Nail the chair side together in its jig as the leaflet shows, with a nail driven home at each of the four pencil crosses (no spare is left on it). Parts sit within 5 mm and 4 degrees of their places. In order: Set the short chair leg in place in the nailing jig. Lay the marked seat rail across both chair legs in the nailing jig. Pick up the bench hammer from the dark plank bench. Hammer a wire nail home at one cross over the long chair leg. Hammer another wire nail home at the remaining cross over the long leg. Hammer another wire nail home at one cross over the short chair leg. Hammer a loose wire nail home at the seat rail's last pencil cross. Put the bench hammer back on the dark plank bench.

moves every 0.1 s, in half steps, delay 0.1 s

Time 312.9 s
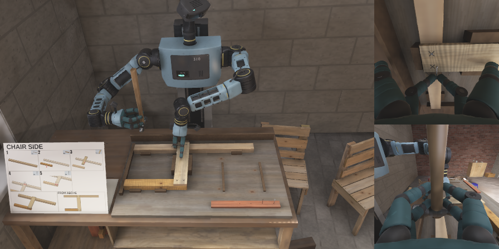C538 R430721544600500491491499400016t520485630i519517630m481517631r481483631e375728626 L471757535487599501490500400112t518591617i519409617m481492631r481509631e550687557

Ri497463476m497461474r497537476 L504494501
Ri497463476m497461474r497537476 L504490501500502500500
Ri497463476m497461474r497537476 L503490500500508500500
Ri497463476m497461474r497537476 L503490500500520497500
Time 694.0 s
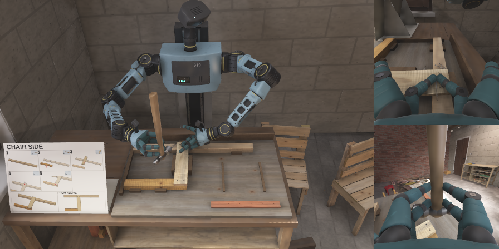C538 R456712481581500442442499419016t519484630i519517630m481517630r481483630e390723586 L475753535406534509510500600112t519591616i519409617m481494630r481507630e576685564

hold
hold
Lr500497499
Lm500502499r500496499
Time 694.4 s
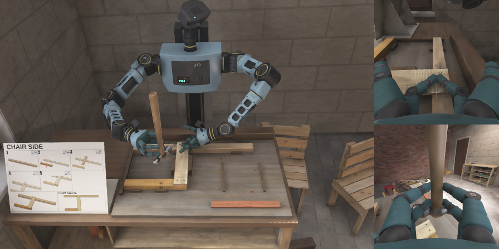C538 R456712481581500442442499419016t519484630i519517630m481517630r481483630e390723586 L475753535406534509510500600112t519591616i519409617m481495629r481506629e576686564

Lm500502498r500495498
Lr500497499
Lm500502499r500499500
L502498501m500502500
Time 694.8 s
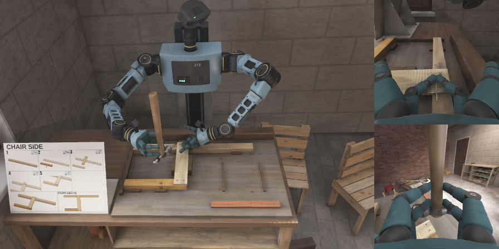C538 R456712481581500442442499419016t519484630i519517630m481517630r481483630e390723586 L476753535406534509510500600112t519591616i519409617m481493630r481506630e576686564

L503498503r500499500
Lr500499499
L503498503
Lm500503499
L503498503
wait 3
L503500503
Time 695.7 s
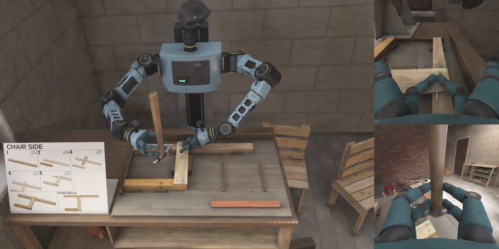C538 R456712481581500442442499419016t519484630i519517630m481517630r481483630e390723586 L476753535406534509510500600112t519591616i519409617m481493630r481507630e576685564

hold
hold
L503500503
Lm500503498
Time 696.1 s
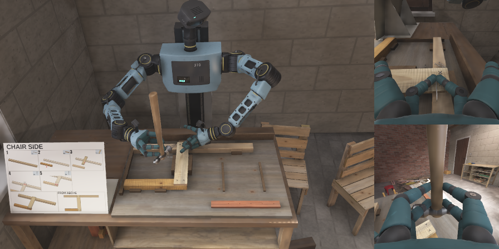C538 R456712481581500442442499419016t519484630i519517630m481517630r481483630e390723586 L476753535406534509510500600112t519591616i519409617m481494630r481505629e577685564

Lm500504497
hold
Lm500503498
Lm500502499
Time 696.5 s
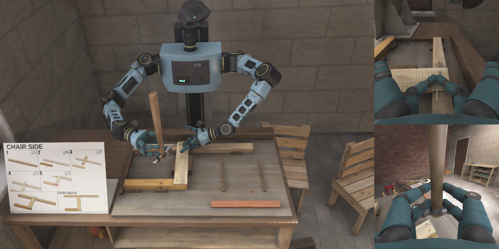C538 R456712481581500442442499419016t519484630i519517630m481517630r481483630e390723586 L476753535406534509510500600112t519591616i519409617m481494629r481506629e577685564

Lm500502500
L500498503m500502500
hold
L497498503
L495496503
L495492503m500502499
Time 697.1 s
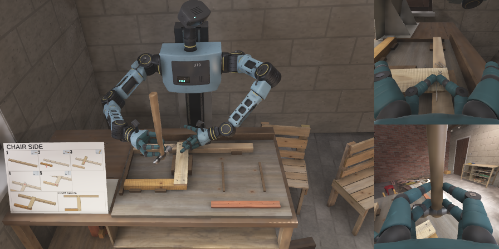C538 R456712481581500442442499419016t519484630i519517630m481517630r481483630e390723586 L476753535406534509510500600112t519591616i519409617m481493630r481507630e577685564

L497486503
L503484503
L509486502
L517492502500500503500
